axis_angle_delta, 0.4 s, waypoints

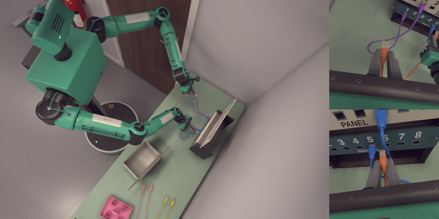R 779 -7 101, 81 -22 -55, -25 -97 2, 13. L 699 203 246, 55 -7 -83, -12 -99 0, 12. Base. Camera 616 -400 1396, -6 35 -93, 96 27 4

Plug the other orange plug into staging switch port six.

right position: 1.3 -1.2 -0.2; rotation: -0.35 -0.12 0.93 2.7; gripper: 0.0
left position: 0.0 0.0 0.0; gripper: 0.0
base: 0.0 0.0 0.0
